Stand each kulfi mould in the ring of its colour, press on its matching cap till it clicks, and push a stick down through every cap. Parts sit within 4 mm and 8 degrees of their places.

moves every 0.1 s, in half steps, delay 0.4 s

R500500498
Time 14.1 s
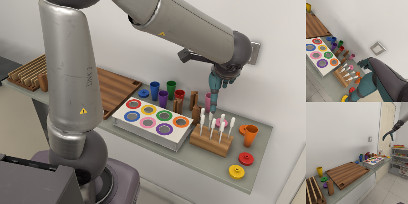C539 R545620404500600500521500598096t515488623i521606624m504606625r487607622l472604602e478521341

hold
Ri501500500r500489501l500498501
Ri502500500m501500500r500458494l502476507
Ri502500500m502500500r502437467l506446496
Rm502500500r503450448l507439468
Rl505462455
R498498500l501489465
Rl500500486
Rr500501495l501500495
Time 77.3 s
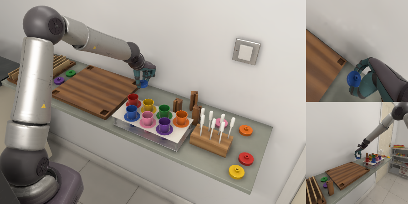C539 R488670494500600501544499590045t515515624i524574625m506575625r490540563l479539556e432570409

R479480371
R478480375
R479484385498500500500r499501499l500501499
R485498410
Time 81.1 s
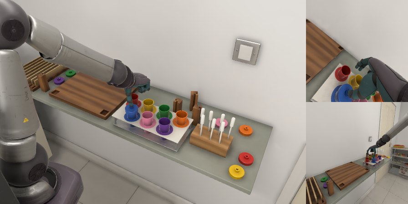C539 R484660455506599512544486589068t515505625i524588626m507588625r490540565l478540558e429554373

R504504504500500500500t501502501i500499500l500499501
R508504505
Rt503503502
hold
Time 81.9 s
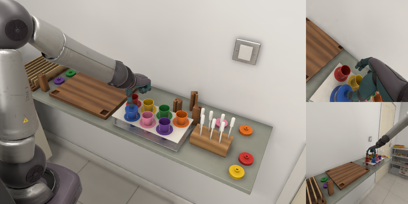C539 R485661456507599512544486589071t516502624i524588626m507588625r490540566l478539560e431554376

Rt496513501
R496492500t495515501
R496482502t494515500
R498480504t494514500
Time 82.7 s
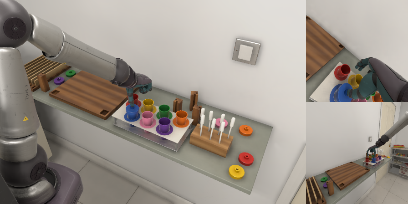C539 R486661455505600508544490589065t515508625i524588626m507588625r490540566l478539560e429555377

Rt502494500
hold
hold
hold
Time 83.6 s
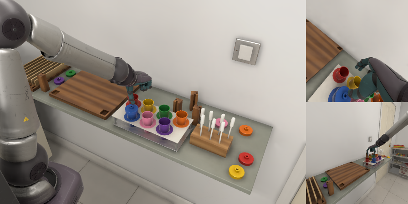C539 R486659456507599511544487589067t515506625i524588626m507588625r490540566l478539560e429554374

R626508486498536504500
R634514487495542506500
R632514487497546506500
R628512489498548504500
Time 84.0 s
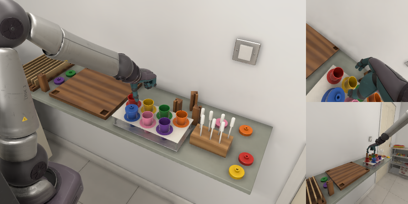C539 R492656456507599511549487586068t515506625i524588626m507588625r490540566l478539560e429554375

R624512488498548504500
R620510488496548504500
R618510488496550504500e517570610
R618510488496550504500e523580611
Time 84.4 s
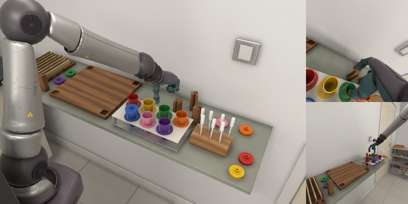C539 R512658454505600508566491575068t515506625i524588626m507588625r490540566l478539560e434558387

R622512488498548504500e536592604
R628514489498548504500e553602594
R630528487498546504500
R626544486498544504500
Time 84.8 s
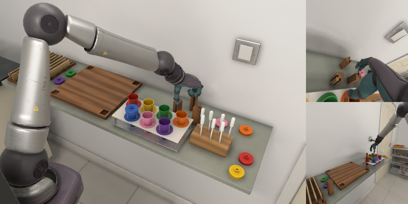C539 R535660452504600504586495551068t515506625i524588626m507588625r490540566l478539560e437567403

R604572488498534504500
R577594490498526502500
R547594493
R523578494500508500500
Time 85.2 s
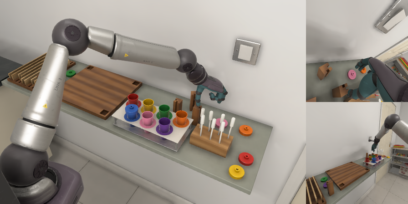C539 R556663450501600501597498526068t515506625i524588626m507588625r490540566l478539560e445583420

R506548497
hold
R498506500
hold
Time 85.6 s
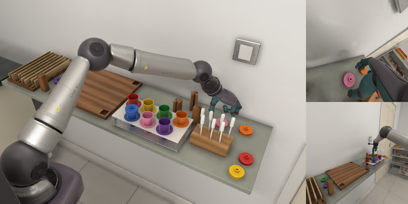C539 R569678449500600499599501512068t515506625i524588626m507588625r490540566l478539560e458599426

hold
hold
R498512500t500503500i500496500m500495500
R498526500500500498500
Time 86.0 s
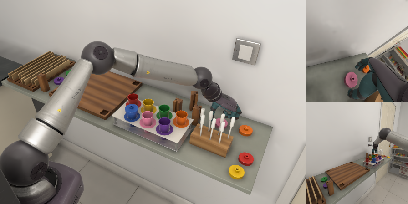C539 R569683449500600500599500511068t515506625i524588626m507588625r490540566l478539560e460603427

R498532498t500503500i500496500m500495500
R498528498t500503500i500495500m500495500
Rt500503500m500495500
Rt500503500i500495500m500495500
Rt500503500i500495500m500495500
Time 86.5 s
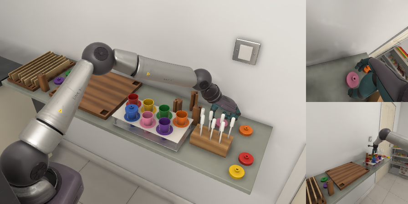C539 R569684449500600500599500511062t515508625i524586626m507584625r490540566l478539560e460604427

R498500498t500504500i500495500m500495500
Rt500504500i500494500m500495500
R498496498t499500500i500494500m500498500
R498478498i500497500m500500499
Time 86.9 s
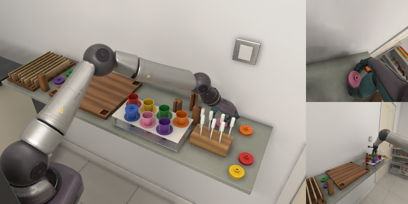C539 R569688449500600500599500511052t515511625i524580626m506578625r490540566l478539560e460605427

R498452498t500505499m500498499r500500499l500500499e490486499
R496418498t501511499i499498499m500496499r500500497l501500497e482470494
R492392499e477458490
R474380495t501510499i499495499m500494499r500500497l501501497e463442486
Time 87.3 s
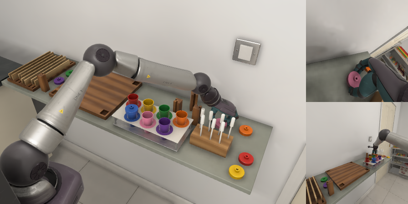C539 R569688449500600500599500511047t515512625i524574626m506574626r490540566l478539560e460605427

R453380491r500500497l501501497e445432486
R421400486r500500497e419426488
R395426481r500500497l500500498e399426488
R376454478e387430487
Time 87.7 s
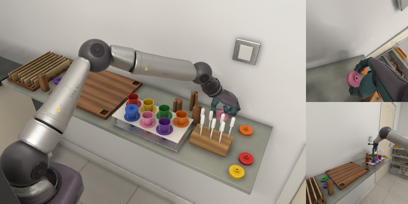C539 R569675449501600500599499511045t515514624i524574625m506574625r490540564l479539557e458601427

R368474477r500501497l500500498e381438482
R364486474e380444476
R362490474e378452470
R362490474r499501498l500501499e379458466
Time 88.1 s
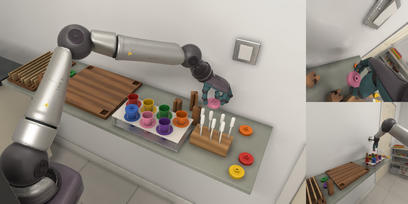C539 R558660447501600500599499511045t515514624i524574625m507573625r490540560l479540554e446589424

R362490476e379466460
R364490476e378472456
R364492476r500501499l500501499e378480452
R370498477e382490450
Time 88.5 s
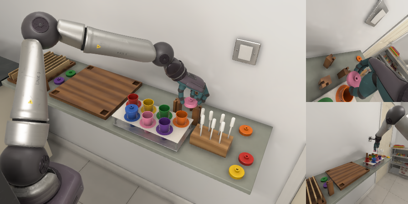C539 R533656443501600500599499511045t515514624i524574625m507573625r490541558l479540552e426578420

R380508478e392500455
R411524483e422506472
R445536488e459508490
R477532494e486506501
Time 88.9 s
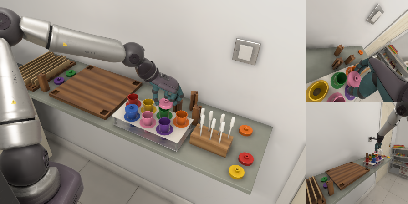C539 R510655440501600500599499511045t515514624i524574625m507573625r490542556l478541551e405573413

Re496504502
hold
hold
hold
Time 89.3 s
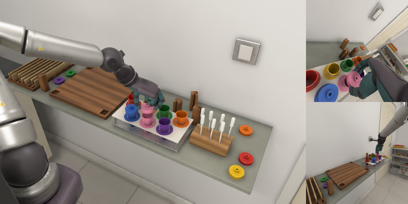C539 R496659437501600500599499511045t515514624i524574625m507573625r490542556l478542551e391573407

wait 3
R502500498
hold
hold
R506516499498498500500
R508532501496498502500
R508540501
R504536500
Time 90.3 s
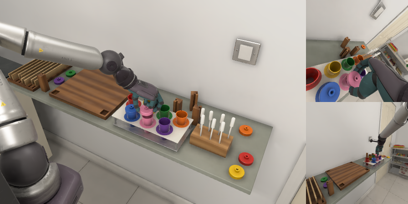C539 R495660437501600500599499511045t515514624i524574625m507573625r490542556l478542551e390574408

R502524496
R500512496
hold
hold
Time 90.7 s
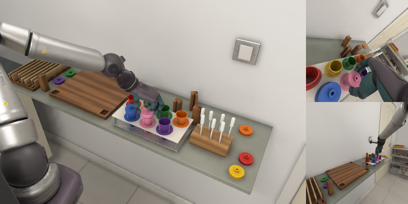C539 R496664438500600498599500512045t515514624i524574625m507573625r490542556l478542551e393574410

hold
hold
R500498498t501505500i500498500m500497499
Rt500499500i500499500m500499500
Rt500498500i500502500m500502500
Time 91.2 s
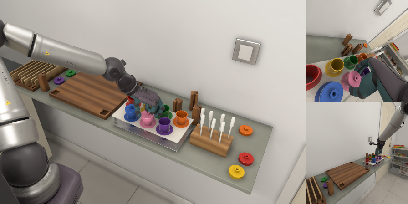C539 R496667438500600498599500512045t515514624i524574625m507573625r490542556l478542551e394575411

R502496498t500496500i500504500m500505500
R502482498t500491500i500514500m500514500r500499502l500499501
R504468498m500513500r500497503l501497503
R514458501503492494500t500496500r500498506l501498505
R524456504505484486500
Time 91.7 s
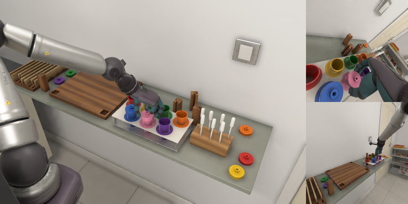C539 R496667438500600498599500512049t515511624i524575625m507575625r490542556l478542551e394575411

R533462507508478483500t500501500r500500503l500500502
R537474508508476481500t500501500r500500502l500501503
R535490508506480484500r500500502
R530502505503486488500r500500502l500500502
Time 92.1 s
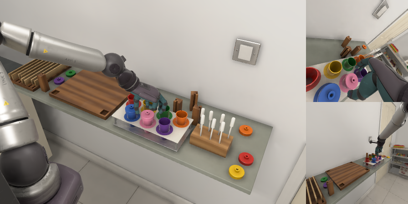C539 R497663438501600498599500512069t515504625i524588626m507588625r490540559l479539554e393574410

R518510502503492492500r500500502l500500501
R510514501r500500502
R504520498l501500501
R500524498
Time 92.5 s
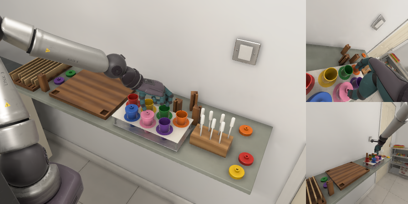C539 R504659440511599503596488526069t515505625i524588625m507589625r490540564l478540558e398568404

R500528496
R498534496
R498534498
R498530498
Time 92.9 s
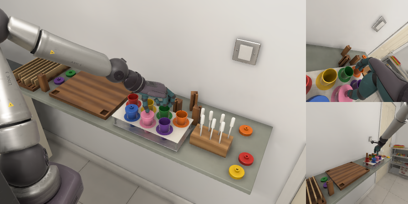C539 R506661440514599504595486528069t515505624i524588625m507589625r490540566l479540559e402567403

R498506498t502501501
R498484498
R500478498
hold
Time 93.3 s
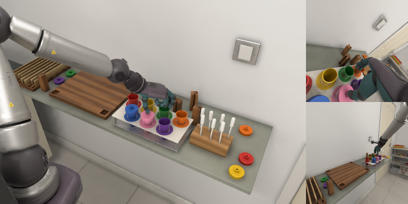C539 R505662440512599504595487528069t514505624i524588625m507589625r490540566l479539559e404566404

R500488496
hold
Rt499500500
hold
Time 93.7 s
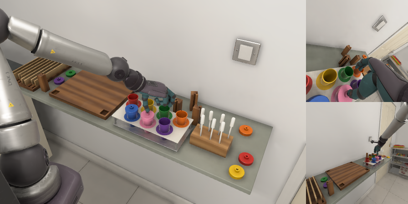C539 R505660440513599504595487528068t515506625i524588625m507589625r490540566l479539559e403566403

R505492490
R512480479500502502500
R528482457500504502500
R547500428500506504500
R566520404500510504500
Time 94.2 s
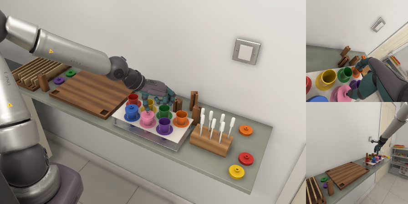C539 R505659440514599504595486528068t515506625i524588625m507589625r490540566l479539559e402566402

R575530389499514506500
R582534388499516506500
R586534388499518506500
R593536395499518508500
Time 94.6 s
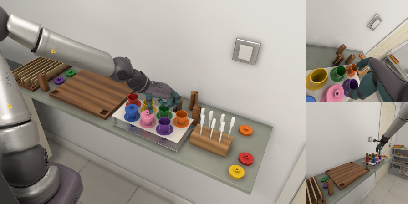C539 R509657435513599504596487526068t515506625i524588625m507589625r490540566l479539559e405564400

R600536401499518508500
R609538410499520508500
R616538421499520506500e617534512
R623540432499520506500e618548522
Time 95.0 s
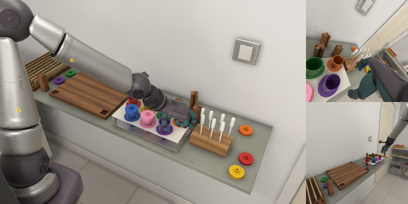C539 R524663414509600502598491517068t515506625i524588625m507589625r490540566l479539559e422560394

R628540442499518506500e618560528
R630540451499516506500
R627538456500514504500
R608540465500510504500
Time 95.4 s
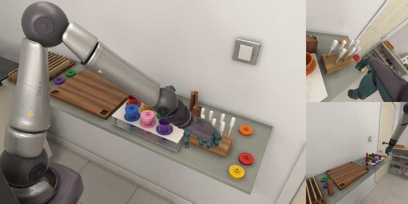C539 R542670400504600501600496506068t515506625i524588625m507589625r490540566l479539559e442563393

R577542474500508502500
R544536484
R519522492
hold
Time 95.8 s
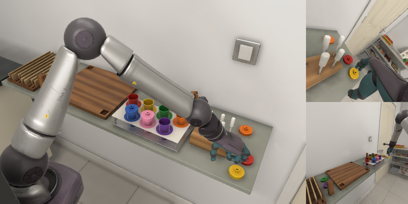C539 R564677392500600500600500497068t515506625i524588625m507589625r490540566l479539559e461573398

hold
hold
hold
hold
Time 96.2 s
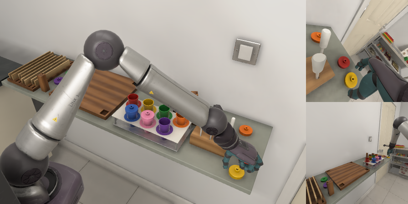C539 R571682390499600500600501495068t515506625i524588625m507589625r490540566l479539559e471581399

hold
R494496499
hold
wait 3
R498514498t500503500i500495500m500495500
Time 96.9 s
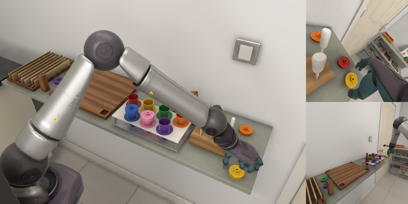C539 R571682390500600500600500495068t515506625i524588625m507589625r490540566l479539559e471581398

R498528498502500498500
R498534498i500495500m500495500
R498528496t500503500i500495500m500495500
R498518498i500495500m500495500
Rt500503500i500495500m500495500
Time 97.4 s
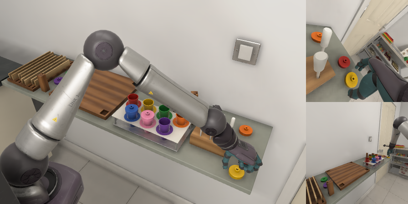C539 R571683390500600500600500495066t515506625i524587625m507588625r490540566l479539559e471581398

Rt500503500i500495500m500495500
R498498498t500503500i500495500m500495500
Rt500504500i500495500m500495500
R498494498t500504500i500495500m500495500
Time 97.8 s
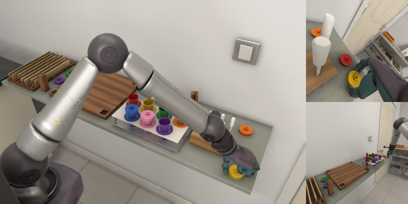C539 R571688390500600501600500495055t515510625i524579625m506580625r490540566l479539559e474583397

R496474498t500500499i500499500m500499500
R492450501t500505499i500498499m500499499
R475420508500494500500t501511499i499496499m500497499r500500497l500500497
R454402520500488500500t501510499
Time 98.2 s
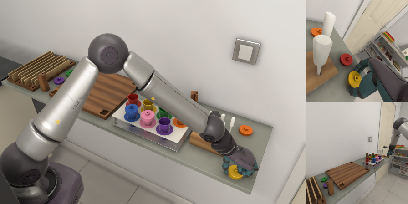C539 R571688390500600501600500495047t515512625i524574626m506574625r490540566l479539559e474583397

R423408530500480500500t501510499i499495499m500495499r500500497
R397428542500474500500r500500497l501501498
R378452552500466500500i500494499l501501498
R372468558500460502500r500500497l501501498e409434449
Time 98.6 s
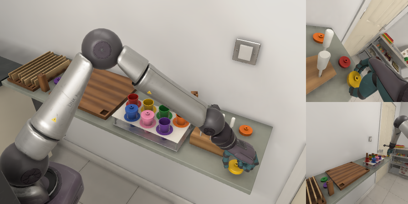C539 R569680391500600501600500496045t515513624i524574625m507574625r490540564l479540558e470580397

R371474561500456502500r500500497l500500498
R375478568500454502500
R380478574500452500500r500501497l500500498
R387478583500450500500
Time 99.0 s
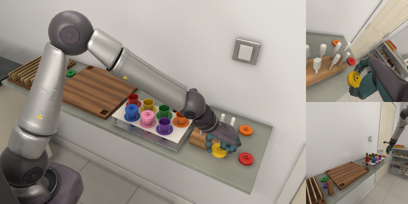C539 R553668398501600500599499512045t515514624i524573625m507574625r490540561l479540555e455567392

R393478590500450500500
R400480597500450500500r499501499l500501499
R405480605500452500500
R411480610500454502500
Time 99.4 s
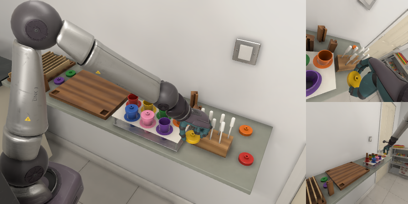C539 R532665410500600500593500538045t515513624i524573625m507574625r490540558l479541553e442558383

R414480616500456502500r500502499
R418480616500458502500
R420480617502464500500
R427484609502470500500
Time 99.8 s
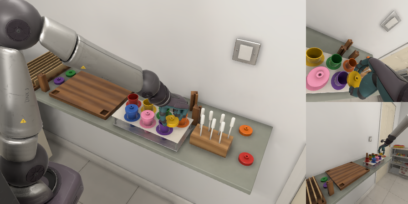C539 R516661426501600500578499562045t515513624i524573625m507574625r490541556l478542551e435555376

R441498587502478500500
R458514558500486500500
R477516530500492500500
hold
